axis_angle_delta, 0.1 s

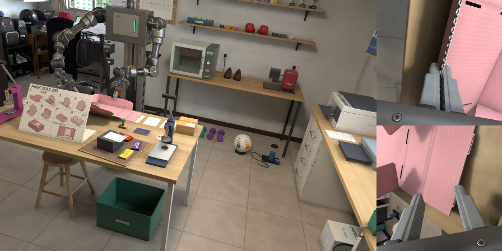R 513 -238 59, 15 71 -69, 31 -69 -65, 40. L 471 64 81, 31 -2 -95, 95 -8 31, 2. Base. Camera 2468 927 914, -90 -12 -42, -19 97 13

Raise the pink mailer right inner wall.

right position: 0.1 0.5 -2.5; rotation: -0.05 0.96 -0.27 10.9
left position: 0.2 0.0 0.9; rotation: 0.77 0.61 -0.19 0.3; gripper: 0.0
base: 0.0 0.0 0.0
